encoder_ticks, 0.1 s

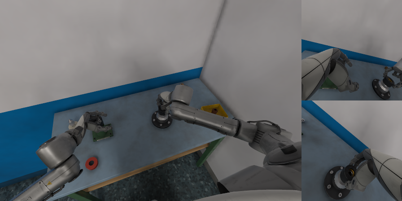R joints 17 47 -40 118 19 -70 51, 575 -263 109, 0 1 -100, 100 9 0, 47, tips 13 19 134, 26 82 136, 7 82 135, -11 46 60. L joints 19 42 -55 126 -2 -46 113, 531 39 202, 15 -79 -59, -98 -18 0, 37, tips 13 -14 134, 17 -87 135, 7 -47 80, -11 -43 71. Torso joints 862. Base. Head -20 48. Camera 128 -28 739, 63 -23 -75, -34 -94 0
2243,2582,1597,3387,2268,1253,2625,47,13,19,134,26,82,136,7,82,135,-11,46,60,2259,2531,1420,3482,2025,1520,3338,37,13,-14,134,17,-87,135,7,-47,80,-11,-43,71,862,0,0,2048,1823,2595

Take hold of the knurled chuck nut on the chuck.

2239,2482,1609,3370,2123,1069,2804,32,13,28,133,25,78,135,7,77,134,-11,46,60,2258,2530,1420,3481,2024,1520,3338,38,13,-14,134,17,-87,135,7,-47,80,-11,-44,71,862,0,0,2048,1824,2595
